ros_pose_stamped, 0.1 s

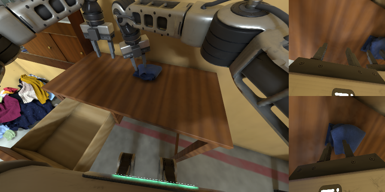R 515 74 829, 11 -17 -98, 34 -92 20, 36. L 531 236 869, -1 0 -100, -7 -100 0, 60. Base. Camera 116 9 1095, 63 7 -77, 11 -99 0
right_pose: {position: {x: 0.5154, y: 0.0736, z: 0.8286}, orientation: {x: 0.979, y: 0.176, z: 0.041, w: 0.095}}
right_gripper: {position: 0.0355}
left_pose: {position: {x: 0.5309, y: 0.2365, z: 0.8692}, orientation: {x: -0.999, y: 0.034, z: 0.003, w: 0.000}}
left_gripper: {position: 0.0601}
base: {forward: 0.0000, left: 0.0000, turn_left: 0.000}

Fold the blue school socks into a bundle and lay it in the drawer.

right_pose: {position: {x: 0.5135, y: 0.0723, z: 0.8457}, orientation: {x: 0.981, y: 0.168, z: 0.040, w: 0.091}}
left_pose: {position: {x: 0.5310, y: 0.2355, z: 0.8692}, orientation: {x: -0.999, y: 0.034, z: 0.003, w: 0.000}}
base: {forward: -0.0001, left: 0.0000, turn_left: 0.000}
